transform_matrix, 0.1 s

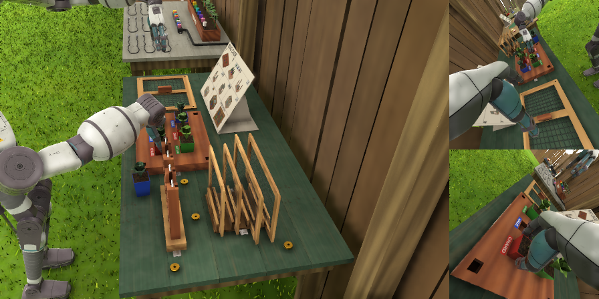R 608 -106 73, 24 0 -97, 0 100 0, 49, tips 21 23 153, 34 92 155, 9 92 154. L 641 455 276, 0 0 -100, -17 99 0, 119, tips 22 14 152, 30 -130 154, 6 -130 154. Base. Camera 570 -1377 939, 18 79 -58, 98 -20 3
right matrix: -0.972 0.001 0.237 0.608 0.001 1.000 0.002 -0.106 -0.237 0.003 -0.972 0.073; gripper: 0.049; thumb: 0.021 0.023 0.153; index: 0.034 0.092 0.155; middle: 0.009 0.092 0.154
left matrix: -0.986 -0.168 0.004 0.641 -0.168 0.986 0.001 0.455 -0.005 0.000 -1.000 0.276; gripper: 0.119; thumb: 0.022 0.014 0.152; index: 0.030 -0.130 0.154; middle: 0.006 -0.130 0.154
base: 0.000 0.000 0.000

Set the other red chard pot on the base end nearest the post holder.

right matrix: -0.972 0.001 0.236 0.608 0.002 1.000 0.002 -0.106 -0.236 0.002 -0.972 0.071; gripper: 0.034; thumb: 0.021 0.025 0.153; index: 0.034 0.091 0.155; middle: 0.009 0.091 0.154
left matrix: -0.986 -0.168 0.004 0.641 -0.168 0.986 0.001 0.455 -0.004 0.000 -1.000 0.276
